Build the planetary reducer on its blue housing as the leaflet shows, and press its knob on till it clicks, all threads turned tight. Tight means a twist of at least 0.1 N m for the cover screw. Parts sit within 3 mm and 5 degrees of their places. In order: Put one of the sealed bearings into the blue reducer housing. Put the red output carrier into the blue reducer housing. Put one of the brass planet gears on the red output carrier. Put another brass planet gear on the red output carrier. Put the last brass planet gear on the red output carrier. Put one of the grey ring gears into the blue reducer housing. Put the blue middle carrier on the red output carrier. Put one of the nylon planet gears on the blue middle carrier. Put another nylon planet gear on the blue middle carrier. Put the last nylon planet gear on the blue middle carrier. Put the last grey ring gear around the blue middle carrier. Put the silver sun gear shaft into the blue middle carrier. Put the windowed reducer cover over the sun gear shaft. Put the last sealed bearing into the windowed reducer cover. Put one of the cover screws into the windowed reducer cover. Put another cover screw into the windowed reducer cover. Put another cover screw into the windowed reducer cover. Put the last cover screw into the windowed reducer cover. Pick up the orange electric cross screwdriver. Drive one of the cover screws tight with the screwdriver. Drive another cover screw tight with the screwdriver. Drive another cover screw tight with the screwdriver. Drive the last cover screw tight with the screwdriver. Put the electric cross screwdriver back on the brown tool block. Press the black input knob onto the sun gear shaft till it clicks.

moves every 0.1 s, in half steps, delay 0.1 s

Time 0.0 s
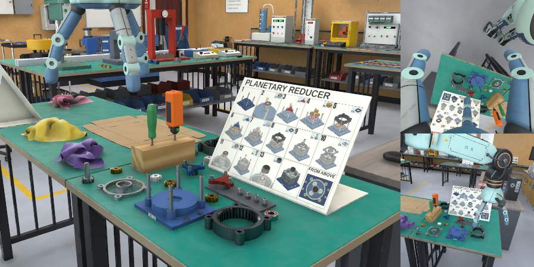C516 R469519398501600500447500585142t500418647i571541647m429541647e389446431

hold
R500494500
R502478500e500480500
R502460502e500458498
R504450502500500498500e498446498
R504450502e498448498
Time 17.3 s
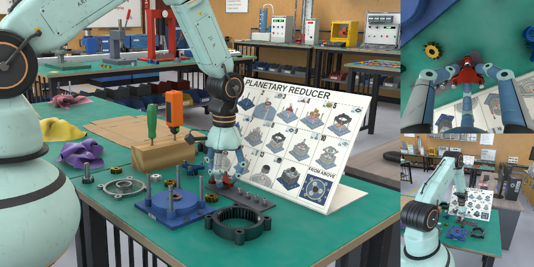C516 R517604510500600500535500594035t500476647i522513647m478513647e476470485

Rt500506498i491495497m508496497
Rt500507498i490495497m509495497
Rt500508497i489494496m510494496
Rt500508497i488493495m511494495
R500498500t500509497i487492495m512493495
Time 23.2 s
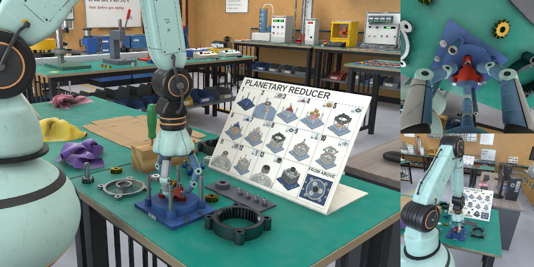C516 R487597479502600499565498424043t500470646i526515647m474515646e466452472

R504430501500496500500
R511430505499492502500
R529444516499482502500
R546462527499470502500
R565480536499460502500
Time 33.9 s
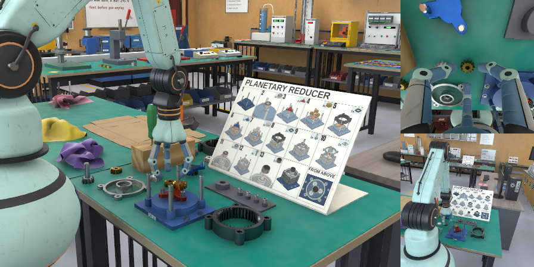C516 R482601516500600500520500402047t500469646i527516647m473516647e459459492

R500504500500516500500
R502508501500528500500
R502512501500538500500
R502518501500534500500
R502522501501524498500
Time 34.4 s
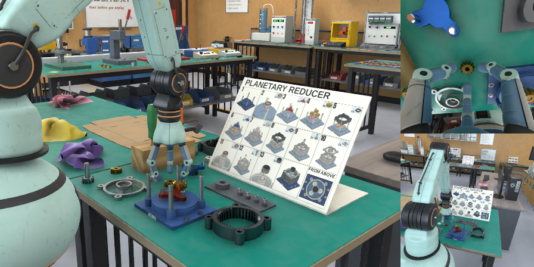C516 R482603516499600500500500400047t500469646i527516647m473516647e460460493

R499524502501512498500
R499522502500504500500t500505501i494496500m505497500
R500514500t500511501i489493500m511494500
Rt500511501i489493500m511494500
Rt500503499i496498499m504498499
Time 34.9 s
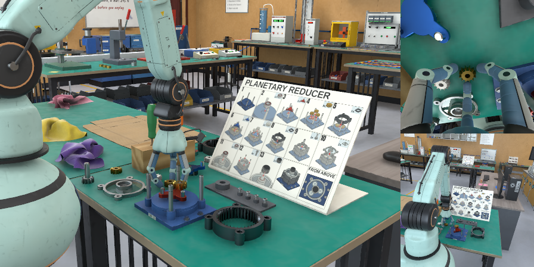C516 R482608516500600500489500401037t500473647i523514647m477513647e462464495

Rt500510495i487493493m513492493
Rt500518491i478487487m522487487
Rt500521490i474485484m526485484
Rt500520490
hold
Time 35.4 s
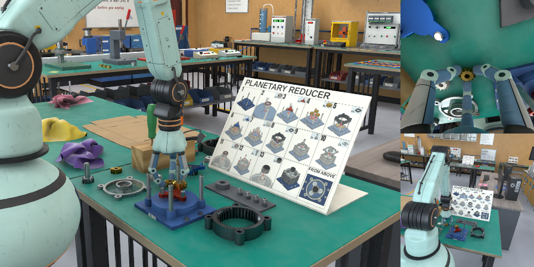C516 R482609516500600500489500401025t500479646i518510646m482510646e462464495

hold
R500488500
R500474500
R499452496
R497432487500502500500
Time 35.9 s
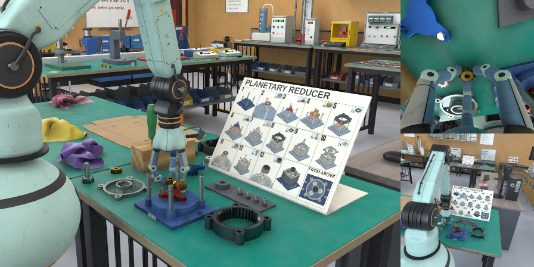C516 R482606516500600500489500401025t500479646i518510646m482510646e461462494

R495414465500504500500
R493404442500506500500
R492414417498508501500
R492430398498510501500
R498456394499510502500
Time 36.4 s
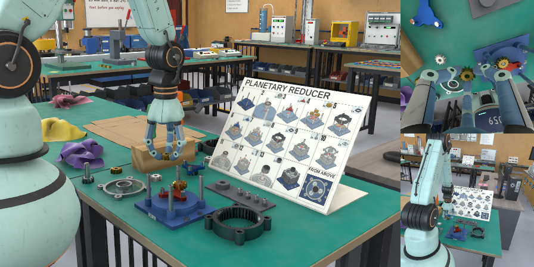C516 R480584504500600501485501401025t500479646i518510646m482510646e450444478

R502478395499508502500
R503506414498506501500
R502530438498504499500
R501552467
R499562487
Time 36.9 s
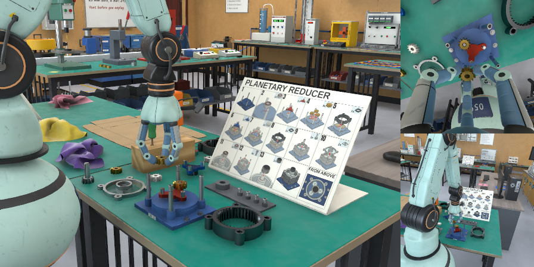C516 R480581480500600501478501402025t500479646i518510646m482510646e449439464

R501550498
R500532500
R500514500
R501504498500502500500
R500500500
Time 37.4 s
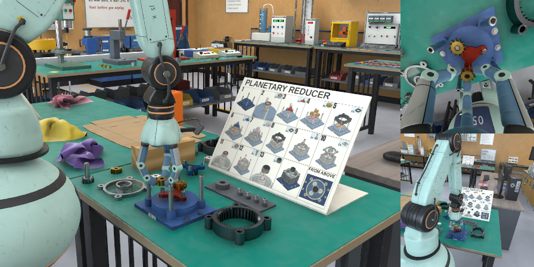C516 R480592478500600500478500402025t500479646i518510646m482510646e459446469

hold
hold
hold
R501502498500506500500
R501506498500512500500
R500514500500510500500
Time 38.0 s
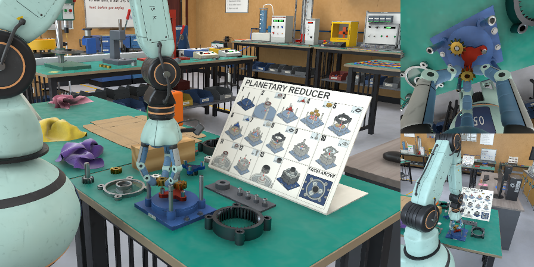C516 R480592478500600500475500403025t500479646i518510646m482510646e459446469

R498520499500506500500
R498520499
R500518500
R500512500
hold
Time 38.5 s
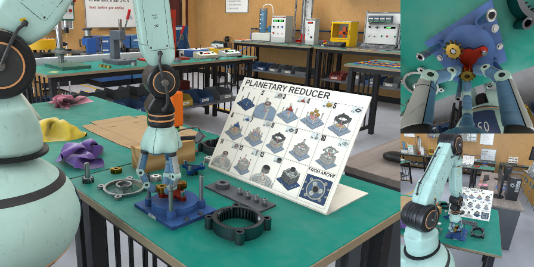C516 R480597478500600500470500404025t500479646i518510646m482510646e463449471

hold
Rt500515493i481489489m519489489
Rt500505498i493496497m507496497
Rt500499500i501500500m499500500
Rt500497500i502501500m498501500
Rt500496500i503502500m497502500
hold
Rt500499500i502501500
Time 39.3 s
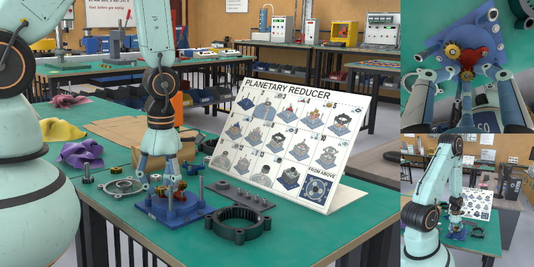C516 R480597478500600500470500404031t500476646i520511646m480511646e463450471

Rt500499500i502501500m498501500
Rt500499500i502501500m498501500
Rt500498500m498501500
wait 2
Ri501501500
R500498500
R500490500
R500476500
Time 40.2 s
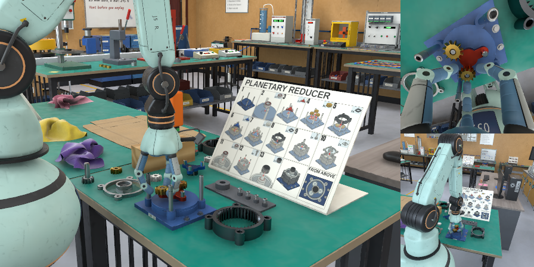C516 R480597478500600500470500404039t500472646i524514646m476513646e463450471

R500454500
R500438500t500496500i503502500m496502500
R497432503500498500500
R491436512500492500500m497502500
R474444534500480500500
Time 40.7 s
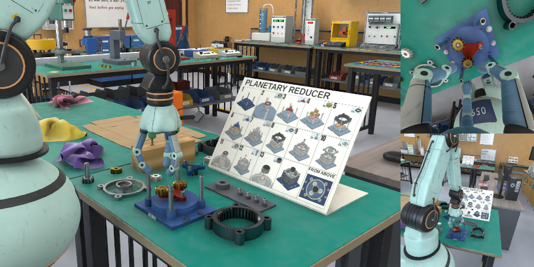C516 R479582479500600501472501404046t500469646i527516646m473515646e452440466

R456454554498470501500
R436466576498462501500
R424478589500456500500
R417494591501456502500
R413508592501460502500
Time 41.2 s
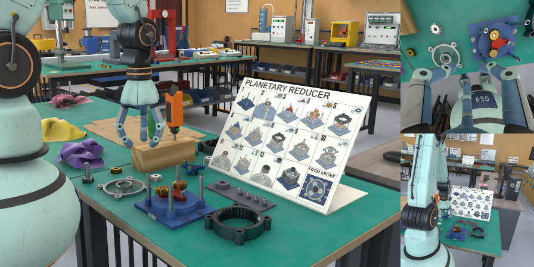C516 R464573497501600500504500400047t500468646i527516646m473516646e436434466

R411522590501466502500
R414532588501472502500
R419542592501476502500
R431550595501480502500
R458554594501484502500
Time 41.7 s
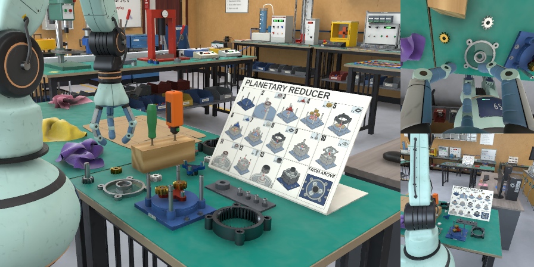C516 R442580522501600499532499405047t500468646i527516646m473516646e430439483

R486556589502490501500
R506560570504494501500
R514560547
R512548526
R506532510502500501500
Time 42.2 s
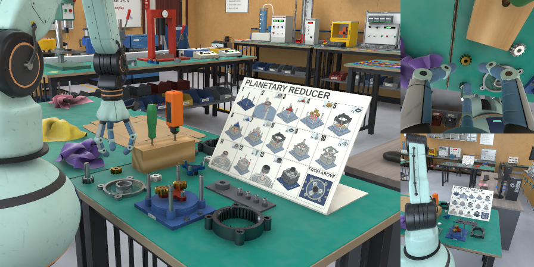C516 R441595540500600499539500408047t500468646i527516646m473516646e431453503

R501516502
hold
hold
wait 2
R498510499500502500500
R498522499500504500500
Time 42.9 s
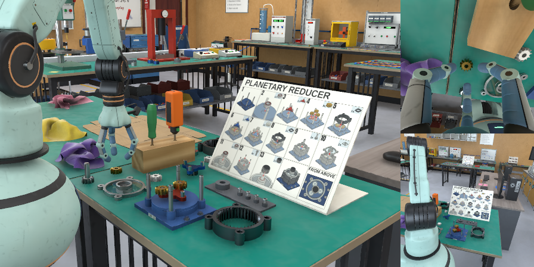C516 R441598541500600500539500408047t500468646i527516646m473516646e432456506

R496536499500506500500
R496544499500508500500
R498540499500506500500
R500528500
R500514500
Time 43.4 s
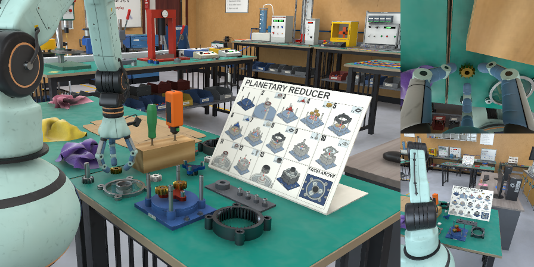C516 R440607541500600500534500406047t500468646i527516646m473516646e434463512

hold
Ri501500501
Rt500505501i496497501m504498501
Rt500511500i491494500m510494500
Rt500511500i490494500m510494500
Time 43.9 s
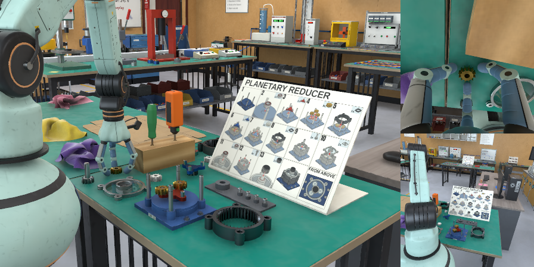C516 R440609541500600500534500406043t500471647i526515647m474515647e434464513

Rt500503499i497498499m503499499
Rt500508497i489494495m511494495
Rt500516493i480489489m520489489
Rt500521490i475485485m525485485
hold
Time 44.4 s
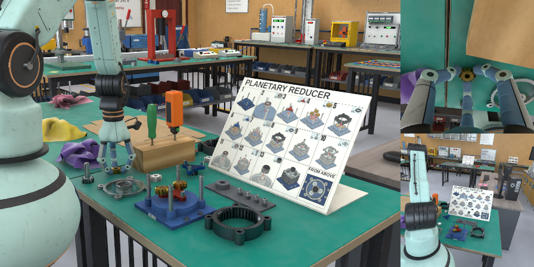C516 R440609541500600500534500406026t500479646i518511645m482511645e434464513

hold
R500490500i477487486
R498476499
R498458491500494500500
R496446478500486500500
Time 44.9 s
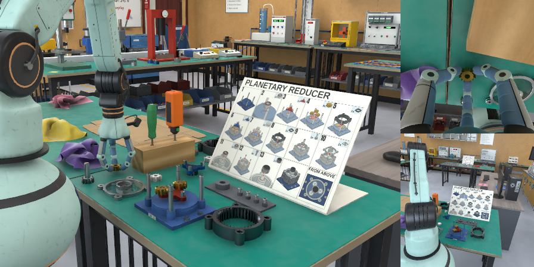C516 R440605541500600500534500406025t500480646i518510645m482510645e433462511

R496442453500472500500
R501446430500458500500
R519450414498448501500
R538452405498442501500
R562454403500442500500
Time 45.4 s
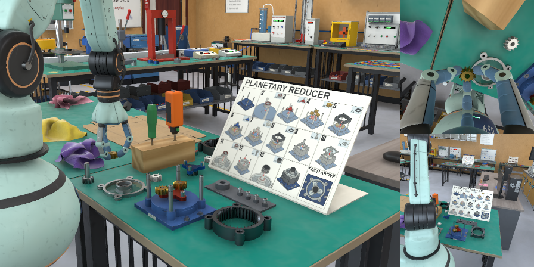C516 R442591524500600500565500424025t500480646i518510645m482510645e432448497

R576458411500448500500
R587466418498454501500
R594472422498454499500
R598478421498452499500
R597486419498452499500
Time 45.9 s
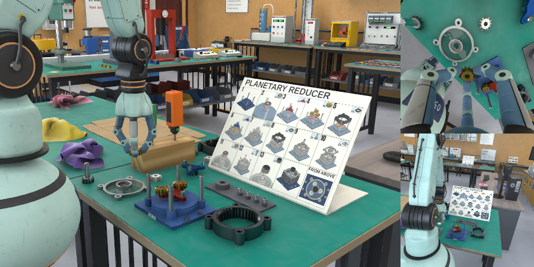C516 R464581500499600501593501463025t500480646i518510645m482510645e440439476

R595496418498450499500
R592506419499448498500
R580518426499450498500
R567530435498458499500
R548542455498470499500i478486486m522485486
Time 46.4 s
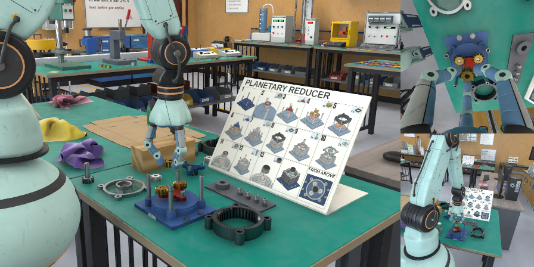C516 R486582479499600501600501508025t500480646i518510645m482510645e452440465

R528548472499482498500
R514540487499492498500
R503528497
R500514500
R500504500
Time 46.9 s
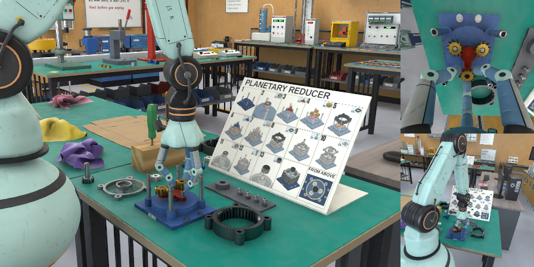C516 R492592474500600500598500520025t500479646i518510645m482510645e463447465

hold
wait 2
R500506500
R500512500
R500516500
R500518500
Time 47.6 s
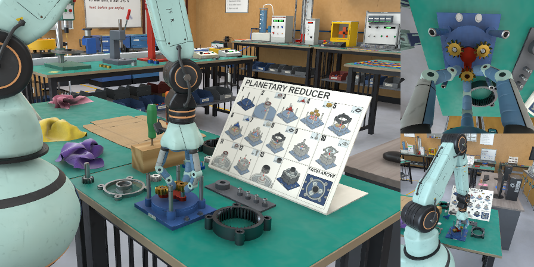C516 R492593473500600500598500519025t500479646i518510645m482510645e465449465

R500518500
R500516500
hold
hold
R500500500
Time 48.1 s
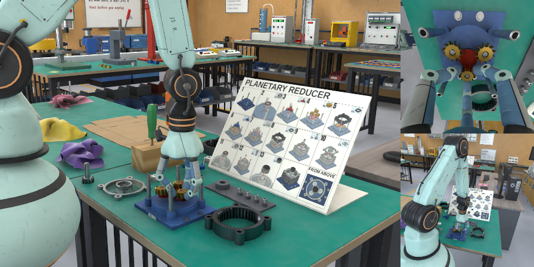C516 R492597473500600500598500520025t500479646i518510645m482510645e468452467

hold
Rt500515493i484489491m517489491
Rt500505498i494496498m506496498
Rt500499500i501500500m499500500
Rt500497500i502501500m498501500
Rt500497500i503502500m497502500
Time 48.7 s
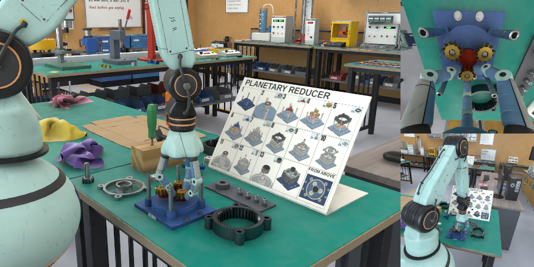C516 R492597473500600500598500519029t500478646i519511646m481511646e468452467

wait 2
Rt500498500i501501500m498501500
Rt500498500i502501500m498501500
Rt500498500
Ri502501501
hold
Rt500499500m499501500
R500498500
R500490500
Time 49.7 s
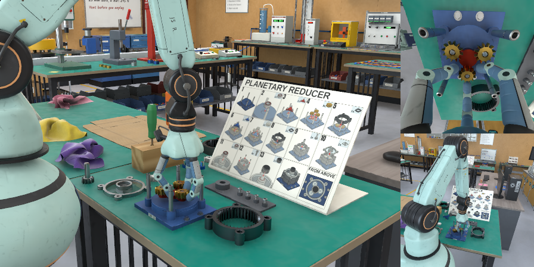C516 R492597473500600500598500519039t500473646i524514647m476513646e468452467

R500480500t500493501i505503500m494503501
R501462498t500482501i516509500m484509501
R501452498t500471500i525515500m475515500
R500458500t500465500i531518500m469518500
R500472500i525514499m475514499
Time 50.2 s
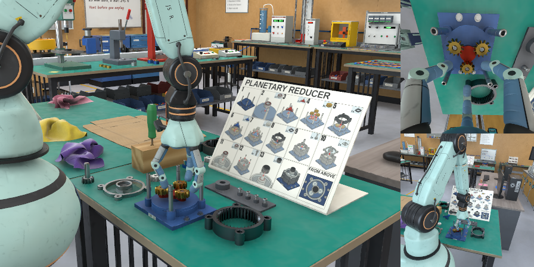C516 R492591473500600500598500519061t500460647i533519647m467519647e462446464

R500486500t500484499
hold
hold
hold
hold
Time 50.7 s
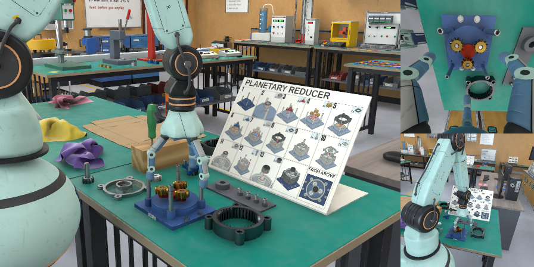C516 R492586473500600500598500519127t500428647i562535647m438535647e459444463

B501500500
Rt500501500 B508501500
B516503500
B518503500
hold
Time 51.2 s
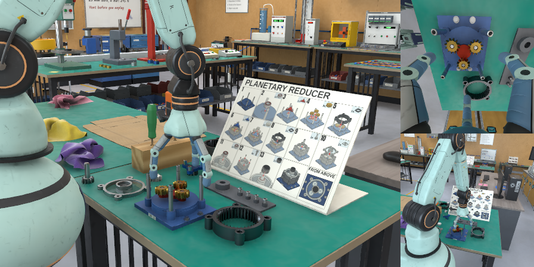C516 R495586476500600500598500519127t500428646i562536646m438536647e461444465

hold
hold
hold
hold
hold
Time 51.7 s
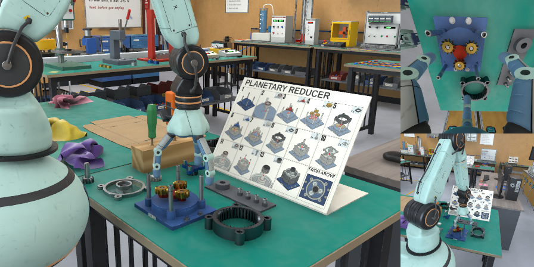C516 R495586477500600500598500519127t500428646i562536646m438536647e463444467

hold
hold
R500494508
R502486521
R505474541
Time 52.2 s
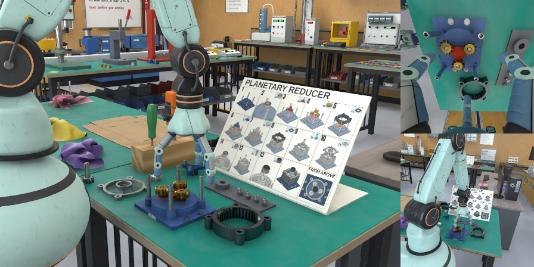C516 R496585479500600500598500520127t500428646i562536646m438536647e462444468

R508464560
R509452581501500498500
R511440598
R510436606502500499500
R511436611
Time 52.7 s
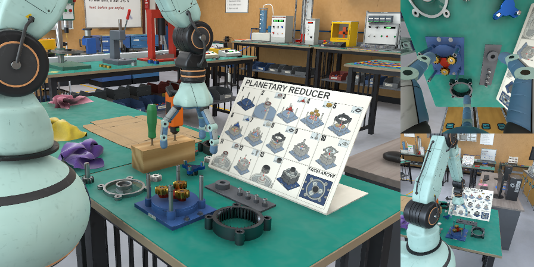C516 R498572500501600500598499520127t500428646i562536646m438536647e454440472

R511438613
R510438615502500499500
R507440612
R502440613504500499500
R501442616
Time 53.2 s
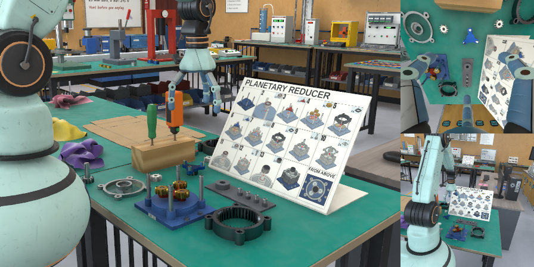C516 R501555530502600501598498520127t500428646i562536646m438536647e449441480

R501448616502498499500
R500452620503498497500
R502460623
R506476622502500499500
R515496620505500497500
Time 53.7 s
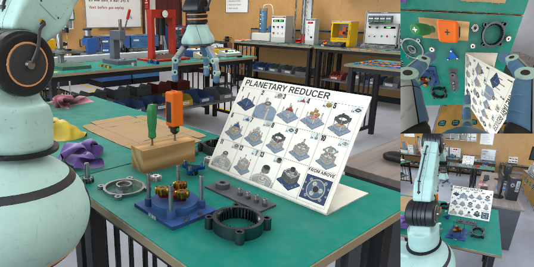C516 R502542563504600503598496520127t500428646i562536646m438536647e450449494

R528524609
R541550592505498497500
R551578570
R555594550503498497500
R550592528503500497500
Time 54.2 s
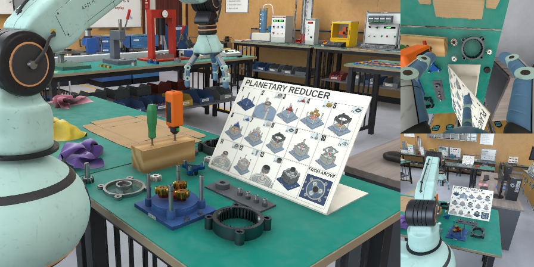C516 R511553588505600505598494521127t500428646i562536646m438536647e459473513

R540574513
R528550505
R518532503
R508516500
hold
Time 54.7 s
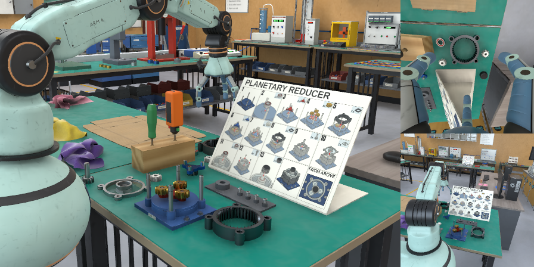C516 R519568591506600506598493521127t500428646i562536646m438536647e465490518

hold
hold
hold
R502510501
R499522502
R499544502
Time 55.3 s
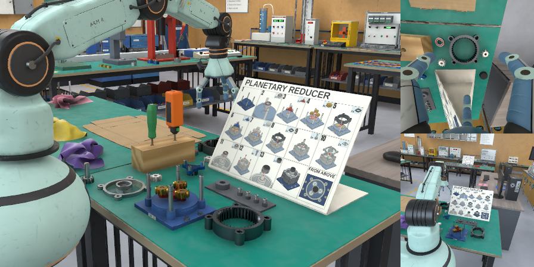C516 R519569591506600506598492521127t500428646i562536646m438536647e465490518

R497562503
R497576503500498500500
R499580504
R499578504
R497568503
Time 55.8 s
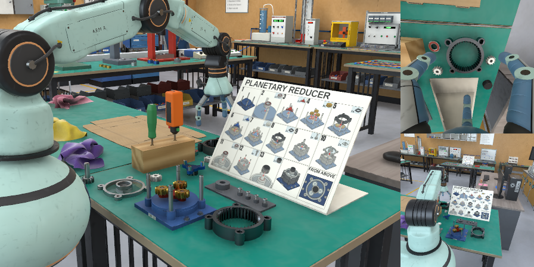C516 R519586592506600506597493522127t500428646i562536646m438536647e466499521

R498550501
R499530502
R500514500
hold
hold
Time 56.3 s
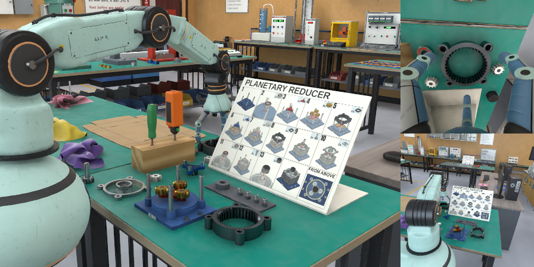C516 R518598592506600506597493522127t500428646i562536646m438536647e467507522

hold
hold
R501506502502498501500
R501516502
R502528501502498501500
R502532501
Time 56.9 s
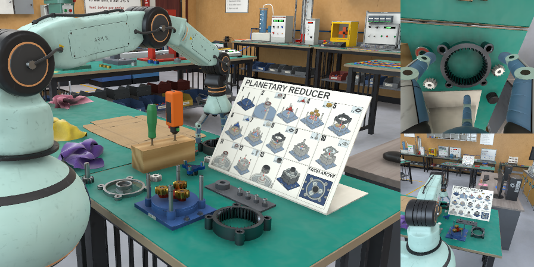C516 R519600592506600507597492522127t500428646i562536646m438536647e467508522

R500530500
R500522500
hold
R500504500
Rt500506500i494497500m506497500
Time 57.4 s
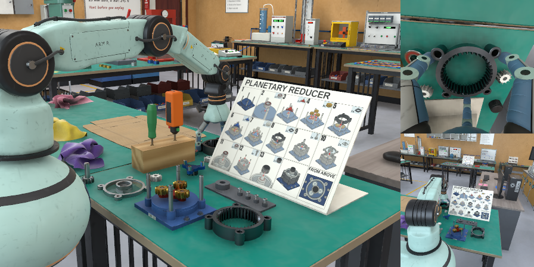C516 R519606593506600507597492523127t500428646i562536646m438536647e468512522

Rt500512500i489494500m511494500
Ri489494500m511494500
Rt500508500i490494500m510494500
Rt500495500i499499500m501500500
Rt500503502i488493501m511494501
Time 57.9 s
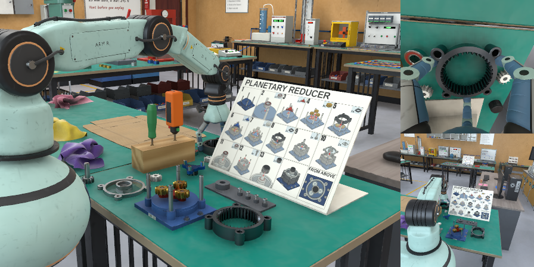C516 R519606593506600508597492523107t500437646i553531646m447530646e468512522

Rt500514501i477486499m523487499
Rt500522500i468481496m532482496
Ri468483496
Rt500521500
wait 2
R500490500
R500476500
